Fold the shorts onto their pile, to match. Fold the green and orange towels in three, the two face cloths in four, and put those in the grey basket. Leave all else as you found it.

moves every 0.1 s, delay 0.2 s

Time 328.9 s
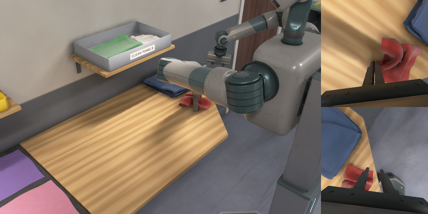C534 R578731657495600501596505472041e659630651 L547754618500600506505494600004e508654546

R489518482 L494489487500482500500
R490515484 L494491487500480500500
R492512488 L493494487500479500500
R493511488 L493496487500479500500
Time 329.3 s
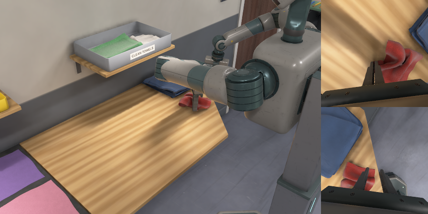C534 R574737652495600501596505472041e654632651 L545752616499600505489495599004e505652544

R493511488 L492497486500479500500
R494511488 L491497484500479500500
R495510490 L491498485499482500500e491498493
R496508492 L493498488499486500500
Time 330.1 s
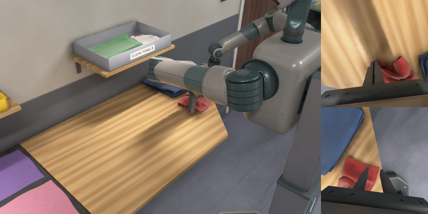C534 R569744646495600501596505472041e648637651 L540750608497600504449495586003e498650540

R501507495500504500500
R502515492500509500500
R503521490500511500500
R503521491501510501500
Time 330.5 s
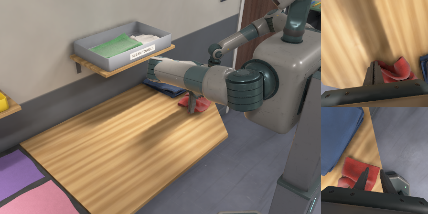C534 R569746645495600501595505470041e647637651 L540750608497600504448495585003e498650540

R502517494501506501500
R502514496500503500500 L500499499501500500500
R500510498
R500508498
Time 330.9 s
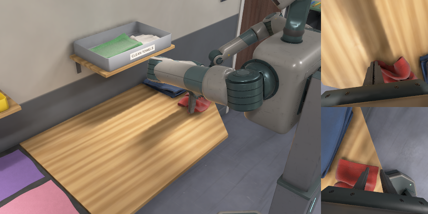C534 R570753643495600502591506460041e646642651 L540750608497600504448495585003e498650540

hold
hold
R501501499
hold
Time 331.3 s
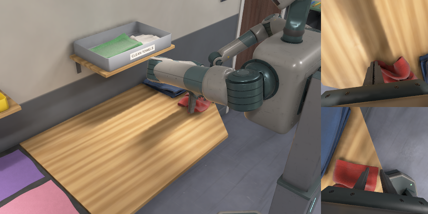C534 R570755643495600502591505459041e645643650 L540750608497600505448494585003e498650539

hold
R499501499500500500494
R498502500500500500488
R498502500
R498502501500500499494
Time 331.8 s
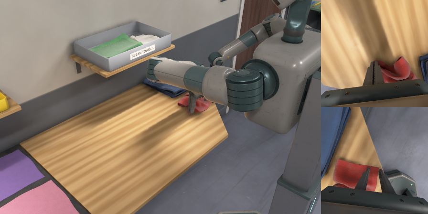C534 R570755643494600502591506459029e646643650 L540750608497600505448494585003e498650539

R497502501
R497502501500500499495
R496502501 L500499499
R497502501500500500495
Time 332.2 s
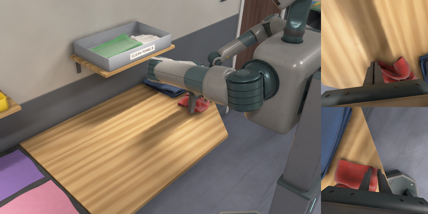C534 R569755644495600502591506459018e645644650 L540750608497600505448494585003e498650539

R496502501
R497502500501500500494e491498500
R495502501501500499494e491499500
R495502501e490502499
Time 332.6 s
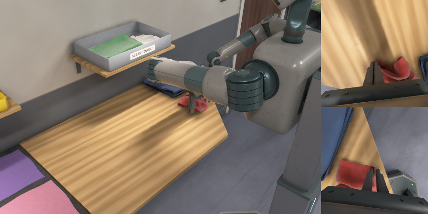C534 R567755644494600502591506459005e644644650 L540750608497600505448494585003e498650539

Re493503499
hold
R500502499500500500490
hold
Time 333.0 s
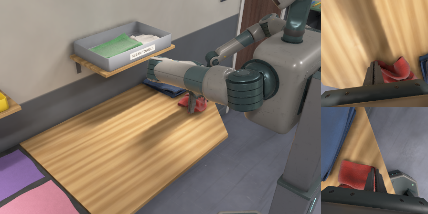C534 R566755645495600502591505459005e642643650 L540750608497600505448494585003e498650539

hold
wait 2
R502494498 L500494498500498500500
R502485497500501500500 L499487497500496500500
R502472495500503500500 L498477495500494500500
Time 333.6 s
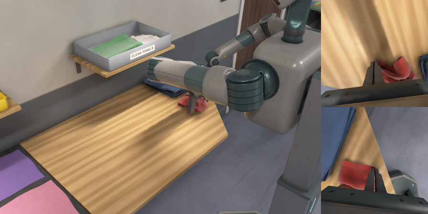C534 R566755645495600502591506459004e641643650 L540750608497600505448494585003e498650539

R502460493500504500500 L497468493500493499500
R501453489500504500500 L496462491500493500500
R501451487500504499500 L495460489500493500500e487475494
R499452486500504499500 L493458488500494500500e487472494
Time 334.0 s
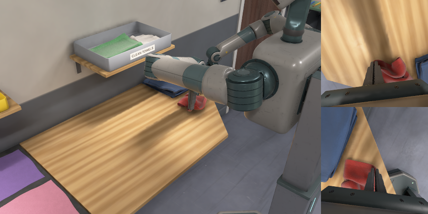C534 R566746643494600503590506456004e644640651 L539743607497600504442494582003e496647539

R497454485500504499500 L491457486499494500500
R495455483499504500500e496477501 L489456484499495499500
R493455482500504500500 L489457482500495499500
R490456481500504500500 L486458480500496500500
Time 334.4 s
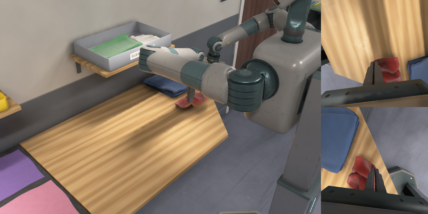C534 R566730639495600503588506452004e647632651 L537729603496600504437494577003e490637536

R487457479500504500500 L485460479500496500500
R485459477500503500500 L482461478500497501500
R483461476500503500500 L481463477500497500500e483474479
R481463474500503500500 L479465475500497501500
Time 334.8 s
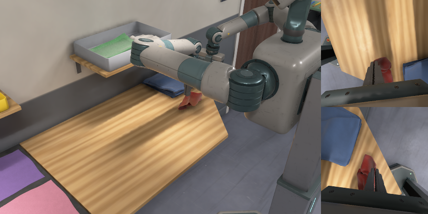C534 R562716633495600503585506448004e645625652 L532715597496600504433494574003e483628530

R480464473500503500500 L477466474500497500500
R478467471500503501500 L476469472500497500500
R477469470500503501500 L474471471500497500500
R475473469500503501500e466482493 L472474470500497501500
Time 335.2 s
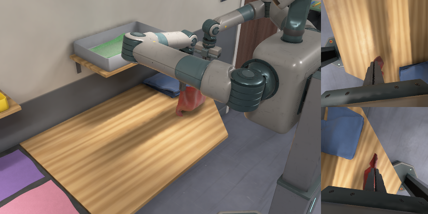C534 R555703625495600504584506446004e638619651 L524703590496600505431493572003e477619522

R473476468500503500500e461483491 L470477470
R470479469500503501500 L468480470500498501500
R468482470500503501500 L466482470500498501500
R466484472501503501500 L464484471e484490460
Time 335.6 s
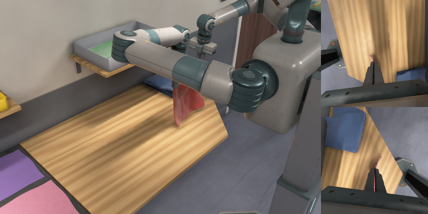C534 R546694615494600504582507443004e627613650 L514694580495600505429493570003e470613510

R465487473501503501500 L463486473501498501500e486491461
R469490478 L468490476
R474494482500502501500 L473494480
R481496487 L481497486
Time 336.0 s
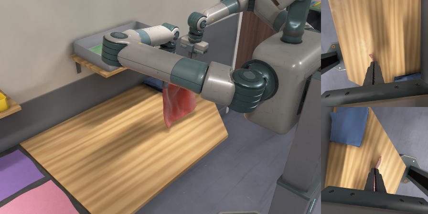C534 R534689607494600505580508440004e613609646 L502689571494600506428492569003e463610497

R487498491 L487498491
L494499495500499501500
hold
hold
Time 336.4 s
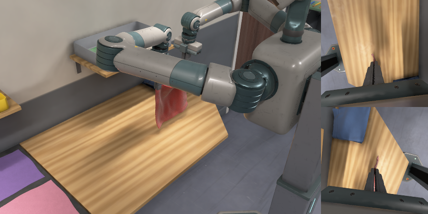C534 R527688603493600505579508439004e604608643 L494688567494600506428491568003e461609488

hold
hold
L501499500
R501500500
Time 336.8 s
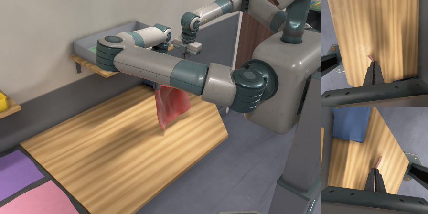C534 R527688602493600505579509439004e604608643 L494688567493600506427491568003e460609488

L502499501
R502500500
hold
hold
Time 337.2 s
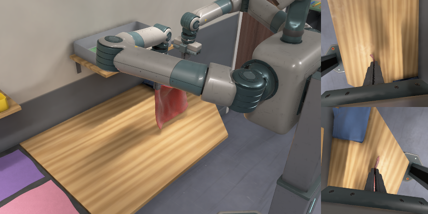C534 R527688603493600505579509439004e604608643 L494688567493600506427491568003e460609488

hold
hold
hold
hold
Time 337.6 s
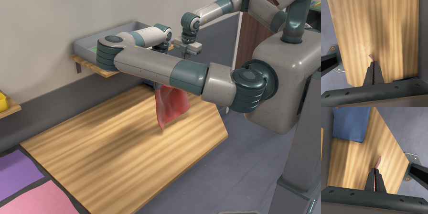C534 R527689603493600505579509439004e604608643 L494688567493600506427491568003e460609488

hold
hold
hold
hold
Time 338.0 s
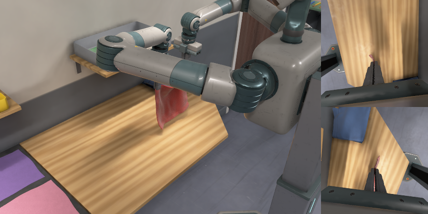C534 R527689603493600505579509439004e604608643 L494688567493600506427491568003e460609488

hold
hold
hold
hold
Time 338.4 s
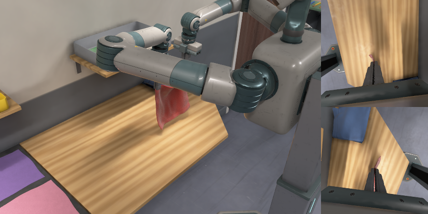C534 R527689603493600505579509439004e604608643 L494688567493600506427491568003e460609488

hold
hold
hold
hold
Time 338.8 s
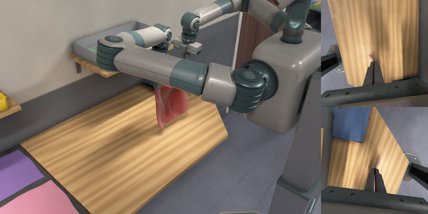C534 R527689603493600505579509439004e604608643 L494688567493600506427491568003e460609488

hold
hold
hold
hold
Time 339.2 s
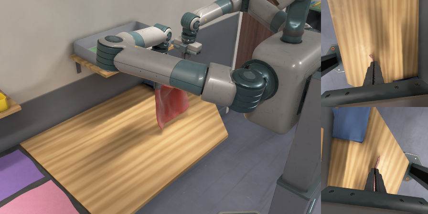C534 R527689603493600505579509439004e604608643 L494688567493600506427491568003e460609488

hold
hold
R495500505502502502500 L494497504501500501500
R488503511503503504500 L487494510503500503500
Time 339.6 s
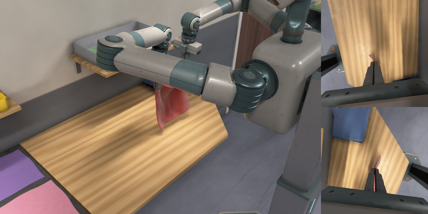C534 R527689603493600505579509439004e604608643 L494688567493600506427491568003e460609488

R479508520505505507500 L477492517506500506500
R474514525507506509500 L471493522508500509500
R476522524509506511500 L473499521509500511500
R483528518509506511500e496516500 L480506514509500511500e499502499
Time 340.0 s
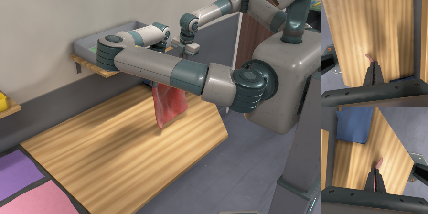C534 R523690607489599509576514437004e603609643 L490687571489599510428486568003e461609488

R501529501507504509500 L499513499507499508500
R518525485 L517516484
R531520473501500501500 L531516473501500501500
R536517468499500498500 L537515468499500499500
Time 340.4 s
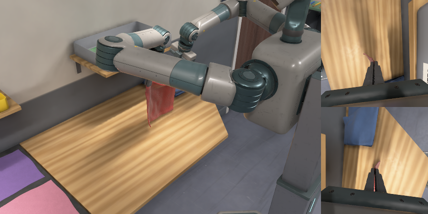C534 R519700612479596519570528434004e602614643 L484689575479596519430472565003e460609488

R537516468498500497500 L537515468498500497500
R536517469497500497500e501510501 L536518468497500496500
R534520470496500496500 L534523470496500496500
R532522472496500496500 L532527472496500496500e499516503
